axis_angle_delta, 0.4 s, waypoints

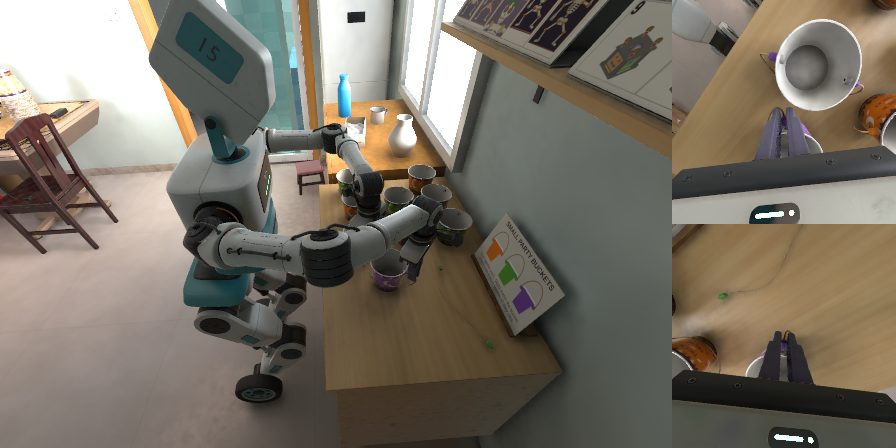R 556 -192 92, 5 7 -100, -65 -76 -8, 10. L 432 -86 91, 0 0 -100, 65 76 0, 10. Base. Camera 316 -736 799, 2 75 -67, 100 -7 -4

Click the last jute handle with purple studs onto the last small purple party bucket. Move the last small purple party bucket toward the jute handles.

right position: -0.3 0.2 -0.1; gripper: 0.0
left position: 0.3 -0.2 -0.1; rotation: -0.26 -0.62 0.74 0.1; gripper: 0.0
base: 0.0 0.0 0.0
